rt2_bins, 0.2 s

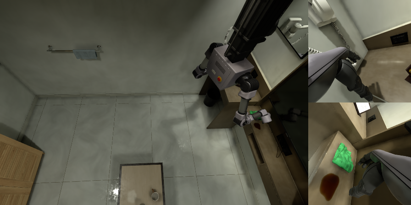R 462 -412 866, 38 -29 -88, 67 74 5, 75, tips 15 2 125, 25 92 126, 5 92 125, -15 92 122, -38 92 108. L 415 321 1046, 29 -1 -96, -89 -37 -27, 96, tips 15 12 123, 26 -105 124, 5 -106 125, -16 -106 122, -40 -102 103. Base. Camera -940 -608 2362, 22 47 -86, 92 -38 3

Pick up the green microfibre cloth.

0 149 137 116 128 128 128 57 128 128 128 128 128 128 128 128 128 128 128 128 128 128 128 128 128 128 128 128 128 0 128 128 128 128 128 128 128 128 128 128 128 128 128 128 128 128 128 128
